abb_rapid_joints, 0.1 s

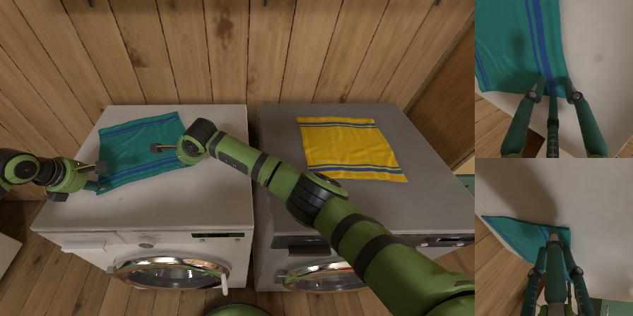R joints 58 -8 -65 59 -142 63 -73, 589 163 23, 42 37 -83, -61 -56 -56, 36. L joints 20 73 -30 100 -105 56 -35, 499 395 22, 44 -18 -88, -74 -63 -24, 35. Torso joints 740. Camera 126 -2 556, 65 -1 -76, -1 -100 0
T_ROB_R: MoveAbsJ [58.5,-7.8,-65.3,59.2,-141.5,62.9,-72.7], vmax, fine, tool0;
T_ROB_R: g_MoveTo 36.3;
T_ROB_L: MoveAbsJ [20.0,72.6,-29.8,99.7,-105.3,55.9,-35.4], vmax, fine, tool0;
T_ROB_L: g_MoveTo 34.6;
Set_torso [740.5];

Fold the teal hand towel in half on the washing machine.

T_ROB_R: MoveAbsJ [58.0,-8.5,-65.6,57.7,-141.4,62.0,-73.0], vmax, fine, tool0;
T_ROB_R: g_MoveTo 28.6;
T_ROB_L: MoveAbsJ [20.1,71.6,-30.4,99.1,-105.9,56.2,-35.5], vmax, fine, tool0;
T_ROB_L: g_MoveTo 24.6;
